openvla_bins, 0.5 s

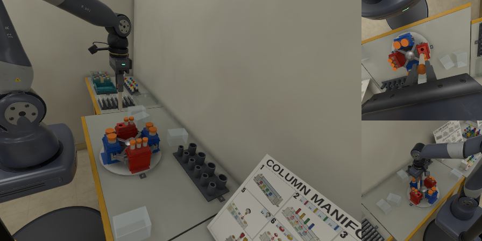R -246 -133 705, -15 85 50, -50 -50 71, 20. Base. Camera 1363, 15 -85 -50

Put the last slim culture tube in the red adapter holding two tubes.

119 167 152 127 128 128 33 128 128 128
